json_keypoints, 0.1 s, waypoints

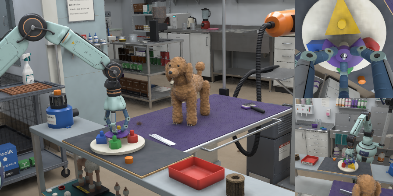R 537 -68 82, -1 -1 -100, 49 -87 1, 30, tips 0 -23 146, 20 12 146, -20 11 147. Base. Camera 40 -1560 597, 39 89 -24, 91 -41 -5
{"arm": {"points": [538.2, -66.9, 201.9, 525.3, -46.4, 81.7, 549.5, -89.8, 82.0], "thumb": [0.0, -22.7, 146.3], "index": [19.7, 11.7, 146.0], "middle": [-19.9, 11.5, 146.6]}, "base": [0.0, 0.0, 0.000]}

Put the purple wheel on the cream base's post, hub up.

{"arm": {"points": [537.5, -67.9, 199.2, 529.0, -52.8, 79.1, 545.9, -83.9, 79.2], "thumb": [0.0, -12.7, 142.4], "index": [9.2, 4.8, 141.0], "middle": [-7.8, 3.7, 140.7]}}
